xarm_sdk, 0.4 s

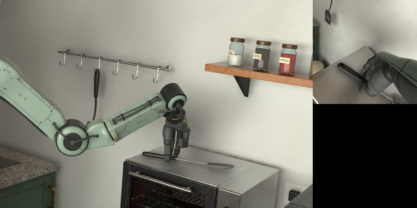R 458 537 19, -3 -2 -100, -24 97 -1, 36, tips 20 29 149, 31 84 150, 9 83 149, -14 48 80. Camera 1344 -975 551, -53 83 -20, 83 55 8
arm.set_servo_cartesian([458.1, 537.5, 18.8, -179.6, -2.1, -166.0])
arm.set_gripper_position(265)
arm.move_thumb(19.5, 28.6, 148.6)
arm.move_index(30.5, 83.8, 150.3)
arm.move_middle(8.6, 83.3, 149.4)
arm.move_ring(-13.6, 48.3, 79.8)

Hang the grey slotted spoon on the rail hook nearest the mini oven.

arm.set_servo_cartesian([457.7, 537.2, 14.8, -179.2, -2.3, -166.0])
arm.set_gripper_position(158)
arm.move_thumb(19.7, 35.7, 148.6)
arm.move_index(30.5, 73.2, 149.9)
arm.move_middle(8.6, 76.0, 149.7)
arm.move_ring(-13.2, 48.3, 79.8)
